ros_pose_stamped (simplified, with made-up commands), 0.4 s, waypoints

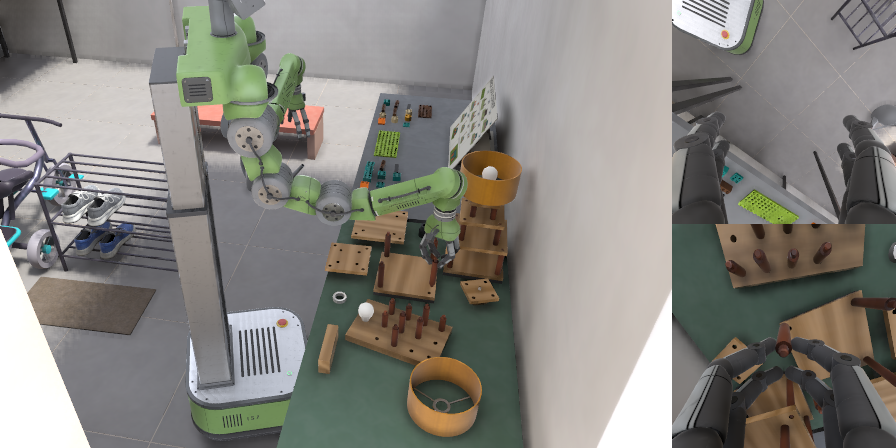R 573 -308 162, 0 -1 -100, -73 68 -1, 14, tips 18 -15 147, 18 15 147, -18 9 145, -18 -9 145. L 263 542 175, 0 0 -100, -37 93 0, 126, tips 18 74 147, 18 -74 147, -18 -74 147, -18 74 147. Base. Camera 48 -1525 1228, 15 79 -59, 98 -18 1
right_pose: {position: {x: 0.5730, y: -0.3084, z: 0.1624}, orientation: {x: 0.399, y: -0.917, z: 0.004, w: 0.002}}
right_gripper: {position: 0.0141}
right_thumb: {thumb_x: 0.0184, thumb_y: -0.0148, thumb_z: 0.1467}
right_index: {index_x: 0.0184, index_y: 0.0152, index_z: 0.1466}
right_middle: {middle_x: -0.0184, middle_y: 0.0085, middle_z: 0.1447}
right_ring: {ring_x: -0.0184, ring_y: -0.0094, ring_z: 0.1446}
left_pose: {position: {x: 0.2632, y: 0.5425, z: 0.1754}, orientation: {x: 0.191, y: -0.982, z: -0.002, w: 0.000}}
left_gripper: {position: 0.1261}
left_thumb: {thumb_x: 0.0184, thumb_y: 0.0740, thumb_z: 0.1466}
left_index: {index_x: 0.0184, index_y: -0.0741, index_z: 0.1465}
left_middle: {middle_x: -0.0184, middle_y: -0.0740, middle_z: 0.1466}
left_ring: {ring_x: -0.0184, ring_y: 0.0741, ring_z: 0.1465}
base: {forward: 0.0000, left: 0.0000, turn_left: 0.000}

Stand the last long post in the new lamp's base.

right_pose: {position: {x: 0.5749, y: -0.2870, z: 0.1346}, orientation: {x: 0.405, y: -0.914, z: 0.001, w: 0.000}}
right_gripper: {position: 0.0000}
right_thumb: {thumb_x: 0.0184, thumb_y: -0.0118, thumb_z: 0.1457}
right_index: {index_x: 0.0184, index_y: 0.0126, index_z: 0.1459}
right_middle: {middle_x: -0.0184, middle_y: 0.0122, middle_z: 0.1461}
right_ring: {ring_x: -0.0184, ring_y: -0.0129, ring_z: 0.1460}
left_pose: {position: {x: 0.2633, y: 0.5425, z: 0.1753}, orientation: {x: 0.191, y: -0.982, z: -0.002, w: 0.000}}
base: {forward: 0.0000, left: -0.0002, turn_left: 0.001}
